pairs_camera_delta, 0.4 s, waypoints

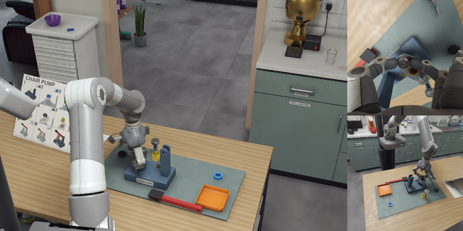R -155 184 1848, 1 83 55, -41 -50 76, 25, tips 0 -29 158, 30 121 161, 0 20 160, -30 125 157. Camera 1285, -1 -83 -55

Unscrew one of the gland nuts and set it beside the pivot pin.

position x=+0 y=+1 z=-1 rotation rx=-0.1 ry=-0.8 rz=-0.6 grip=-20 thumb thumb_x=+0 thumb_y=+25 thumb_z=-14 index index_x=+0 index_y=-8 index_z=+6 middle middle_x=+0 middle_y=-33 middle_z=-24 ring ring_x=+0 ring_y=-11 ring_z=+9
